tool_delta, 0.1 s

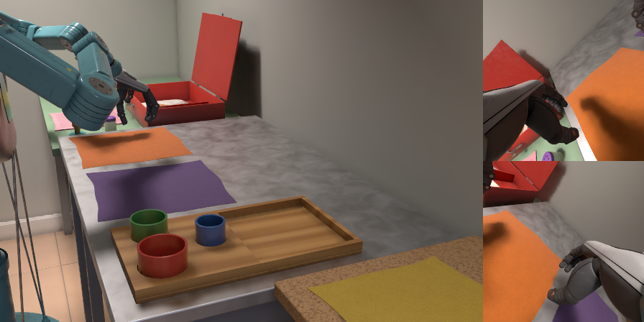R -287 385 1422, 0 100 0, 91 -1 41, 49, tips 15 15 125, 21 78 126, 4 79 125. L -386 385 1644, 1 100 0, -91 1 -41, 47, tips 15 -16 124, 21 -78 125, 4 -78 125. Base. Camera 498, 0 34 94, 100 0 0

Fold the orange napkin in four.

R500499511500500500499t500500500i500500500m500500500 L500499511500500500501t500500500i500500500m500501500 B500500500
